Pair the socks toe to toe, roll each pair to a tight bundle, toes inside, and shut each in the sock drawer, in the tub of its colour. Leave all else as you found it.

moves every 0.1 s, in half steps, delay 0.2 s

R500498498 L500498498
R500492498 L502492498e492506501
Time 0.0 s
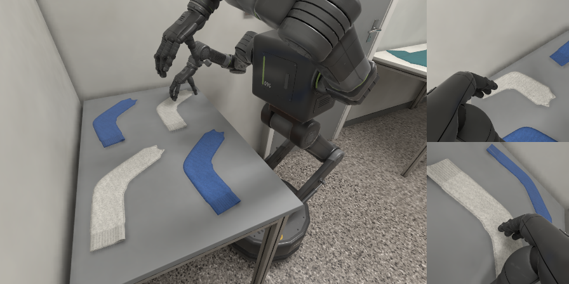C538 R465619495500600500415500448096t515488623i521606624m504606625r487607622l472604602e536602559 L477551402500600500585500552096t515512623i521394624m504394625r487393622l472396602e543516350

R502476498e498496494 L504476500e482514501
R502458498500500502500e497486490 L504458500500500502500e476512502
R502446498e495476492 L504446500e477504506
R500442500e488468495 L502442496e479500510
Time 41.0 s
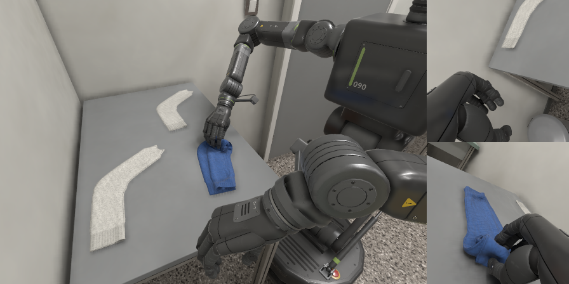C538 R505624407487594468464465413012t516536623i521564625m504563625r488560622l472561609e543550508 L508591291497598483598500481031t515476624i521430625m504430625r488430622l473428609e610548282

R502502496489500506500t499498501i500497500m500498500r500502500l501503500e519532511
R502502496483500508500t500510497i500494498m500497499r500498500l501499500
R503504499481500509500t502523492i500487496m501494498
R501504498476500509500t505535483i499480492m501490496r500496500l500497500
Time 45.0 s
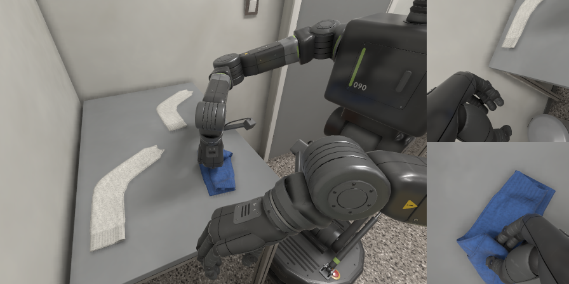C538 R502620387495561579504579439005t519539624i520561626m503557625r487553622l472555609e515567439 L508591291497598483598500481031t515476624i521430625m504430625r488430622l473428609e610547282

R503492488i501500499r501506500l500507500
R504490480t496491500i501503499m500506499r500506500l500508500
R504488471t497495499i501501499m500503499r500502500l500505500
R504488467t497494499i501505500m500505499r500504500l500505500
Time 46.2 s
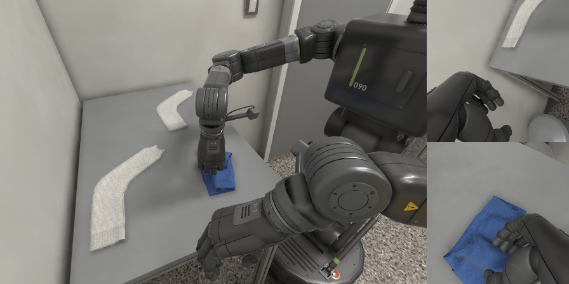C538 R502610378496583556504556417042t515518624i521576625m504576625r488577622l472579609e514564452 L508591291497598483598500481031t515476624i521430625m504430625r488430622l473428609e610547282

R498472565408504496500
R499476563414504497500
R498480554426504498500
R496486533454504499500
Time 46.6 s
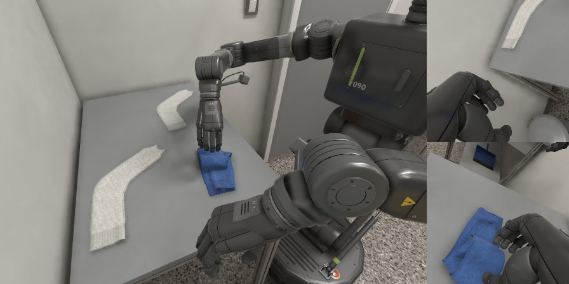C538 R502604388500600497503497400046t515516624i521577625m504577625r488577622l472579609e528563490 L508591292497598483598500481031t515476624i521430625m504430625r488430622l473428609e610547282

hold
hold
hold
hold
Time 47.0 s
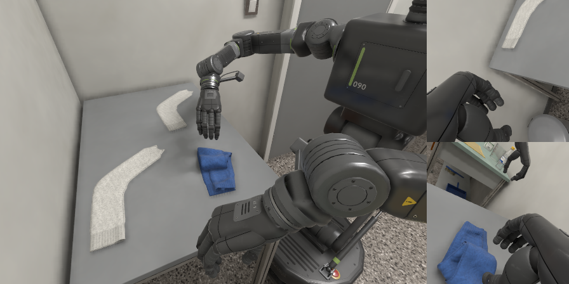C538 R501602393500595470501470405046t515516624i521577625m504577625r488577622l472579609e534559498 L508591291497598483598500481031t515476624i521430625m504430625r488430622l473428609e610548282

hold
R504498502
R504498502
R504498502
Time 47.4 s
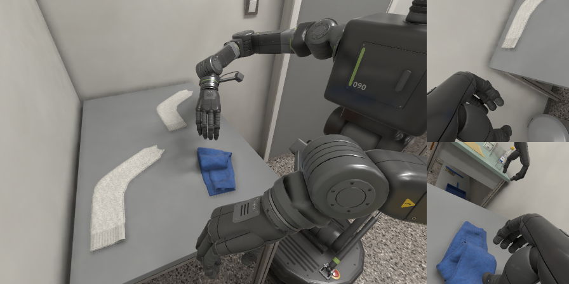C538 R501602393500595470501470405046t515516624i521577625m504577625r488577622l472579609e534559498 L508591292497598483598500481031t515476624i521430625m504430625r488430622l473428609e610547282

hold
hold
R511532500504500500500t500496500i500504500m500503500r500504500l500504500
R520566500509500500500t500491500i500509500m500509500r500509500l500510500
R525588498509500500500t500490500i500509500m500509500r500510500
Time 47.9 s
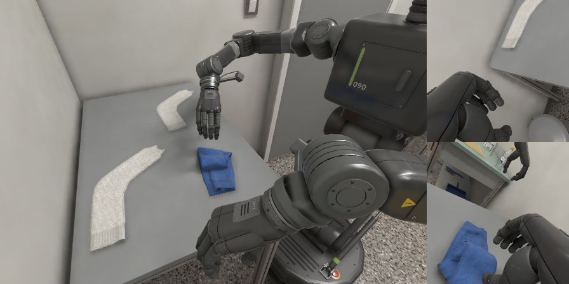C538 R501602393500596470501470404046t515516624i521577625m504578625r488578622l472580609e535560499 L508591291497598483598500481031t515476624i521430625m504430625r488430622l473428609e610547282

R522584499508500501500l501505499e498520490
R515568500t500497500
R507548499t500502500i500499500m500499500r500498500l500498500
R503526497l500499500
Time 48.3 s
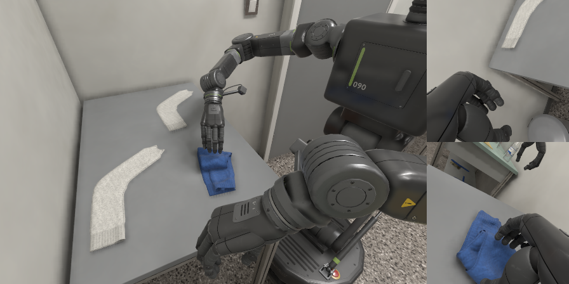C538 R505619394500597476501476403065t515506624i521587625m504587625r488588622l473588609e534564497 L508591291497598483598500481031t515476624i521430625m504430625r488430622l473428609e610547282

R502508496497500501500t500504500i500496500m500497500l499502499
R502502495496500500500t500506500m500499500r500494500l499498499
R501502494494500499500t501519499i500491500m500496500
R503502493494500499500t502533495i499484499m500492499r500494500l499497499
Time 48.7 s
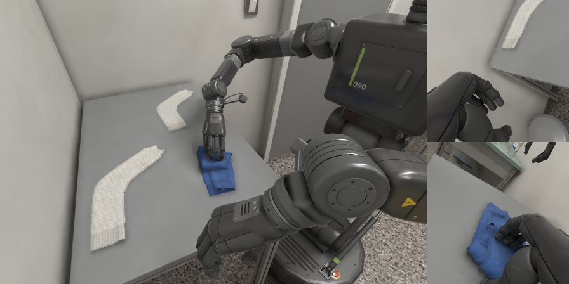C538 R505623393500597476501476403061t515508624i521584625m504585625r488585622l474584611e535565496 L508591292497598483598500481031t515476624i521430625m504430625r488430622l473428609e610547282

R503502493494500499500t504545485i499475495m500485497r500495500l500497499
R503498493493500501500t504536485i499476494m500484497r500492500l500492499
R502496495493500501500t502518492i500485496m500488498r500491500l500492500
R503498497493500501500t501503499i500492498m500496500r500495500l500495500
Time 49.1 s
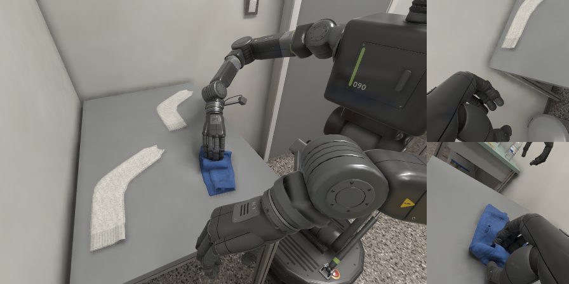C538 R505624392500596472501472404009t517545617i520566623m504573623r488578622l473579609e535567496 L508591291497598483598500481031t515476624i521430625m504430625r488430622l473428609e610548282

R502500496491500500500t499488505i500500501m500501502l500499500
R502498496491500500500t498477507i500505502m500504502r500501500l500502500
R502498495491500500500t498479507i501504502m500501502r500499500l500499500
R502498495489500500500t499483504i501503501
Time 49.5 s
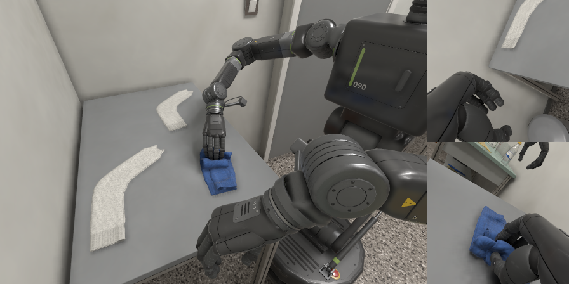C538 R505624391500594466501466406012t516540620i520566624m504569624r488571622l472573609e536568497 L508591291497598483598500481031t515476624i521430625m504430625r488430622l473428609e610547282

R502500495487500499500t500498501i500498500r500496500
R502502495487500499500t500506499r500494500l500494500
R502504495485500500500t501521494i499490497m500496498
R502504495482500501500t503534487i500483495m500491497
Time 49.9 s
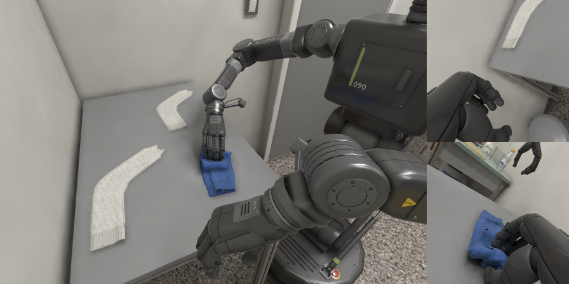C538 R505623390500591459501459409029t515525624i521569625m504570625r488569622l472572609e537570497 L508591291497598483598500481031t515476624i521430625m504430625r488430622l473428609e610547282

R502502495480500500500t505539479i500478492m500488496r500498500l500498500
R504500495476500500500t504530483m500490497r500498500l500498500
R503500497474500499500t504528483i498479492m500490497r500497500l500497500
R503498497480500500500t504529483i498478492m501489497r500497500l500497500
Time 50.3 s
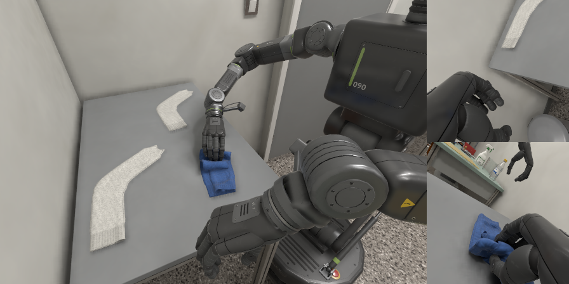C538 R505624388501586448501448414005t516544620i522563624m504565624r488564622l472566609e541577497 L508591291497598483598500481031t515476624i521430625m504430625r488430622l473428609e610548282

R502496496488500501500i499477491m501489496r500496500l500497500
R501494494t505530482i500476491m501488496l500497500
R503494493502500501500t504531481i497475490r500497499l500497500
R503482488520498500500m500487495r500497499
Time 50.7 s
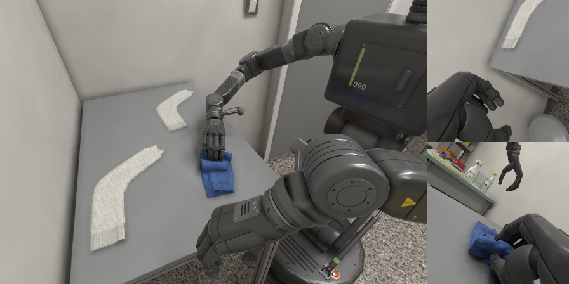C538 R505624387500579438501438421004t518544620i524563625m505564625r488561622l472563609e545583497 L508591291497598483598500481031t515476624i521430625m504430625r488430622l473428609e610547282

R505472483537496501500l500498500
R503464479546494501500t505532480i503474489r500498500
R505468478552494501500
R503470477560494503500m501488495
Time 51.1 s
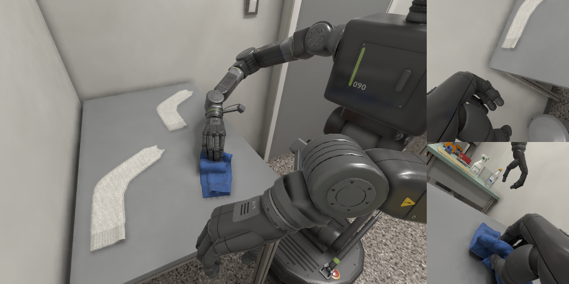C538 R506621385501588452503452413003t516544621i516563625m504562624r488558622l472560609e536572495 L508591291497598483598500481031t515476624i521430625m504430625r488430622l473428609e610547282

R503472473566496505500t503533479i496474489r500498500l500499500
R501476468576494505500
R504480462588492508500
R504486456598492511500t503535478
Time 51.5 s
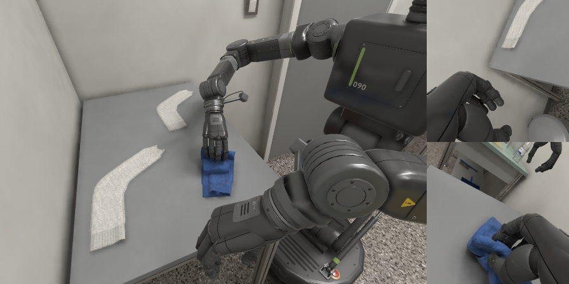C538 R506617382501600491507491401003t519543621i523562625m505561624r488557622l472559609e524567480 L508591291497598483598500481031t515476624i521430625m504430625r488430622l473428609e610547282

R507496455602490512500
R510508457596488514500t503535479m500489496l501499500
R510518463579488513500r500499500
R511526470557490510500t503534480i498476490
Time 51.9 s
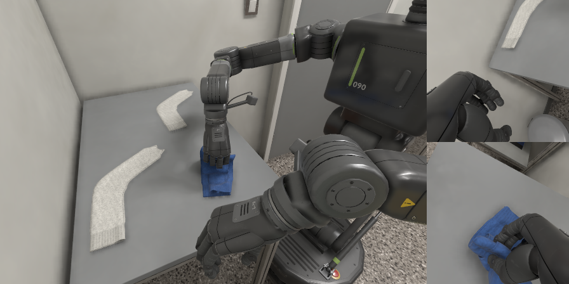C538 R506615376493584553511554417003t518542622i522561625m505560624r488556622l472558609e513564442 L508591291497598483598500481031t515476624i521430625m504430625r488430622l473428609e610547282

R510530478529490504500t502533481i498477491m500491496l500499500
R506526485508492501500t502531483i500479492m500492497
R502512495t501518492i502486496m500496499r500502500l500502500
R503500499t497498500i498499499m500503501r500507500l500507500
